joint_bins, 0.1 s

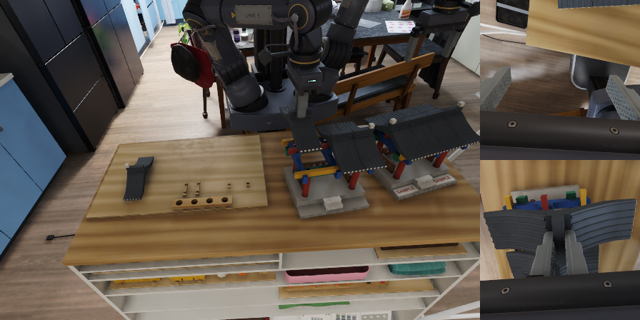R joints -6 39 38 64 -38 96 130, 514 -74 274, 0 0 -100, -100 1 0, 11. L joints 1 -5 -10 94 -21 87 -10, 340 372 287, 0 0 -100, 0 -100 0, 110. Torso joints 540. Base. Camera 1066 -274 650, -73 5 -68, 14 99 -8

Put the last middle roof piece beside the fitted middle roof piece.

122 135 126 121 126 128 130 0 128 128 128 128 128 128 128 255 128 128 128 128
